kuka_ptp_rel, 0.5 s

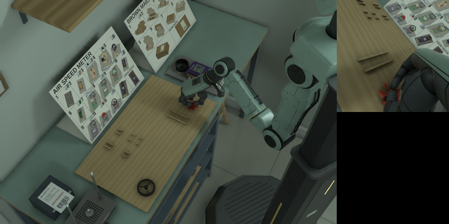R joints -11 -4 120 27 -90 -42, 454 179 804, 0 0 -100, 50 86 0, 0, tips 22 41 129, 25 67 131, 8 52 89, -13 49 80. Torso joints 612. Base. Camera -491 780 2288, 52 -27 -81, -47 -88 -1

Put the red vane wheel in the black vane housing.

PTP_REL {A1 0.00, A2 0.65, A3 1.67, A4 0.02, A5 -2.07, A6 1.04}
GRIP(0.1)
SET_thumb({thumb_x 0.2, thumb_y 2.2, thumb_z -1.3})
SET_index({index_x 0.3, index_y -2.7, index_z -0.7})
SET_middle({middle_x 0.2, middle_y 0.0, middle_z -7.4})
SET_ring({ring_x 0.0, ring_y 0.1, ring_z -5.7})
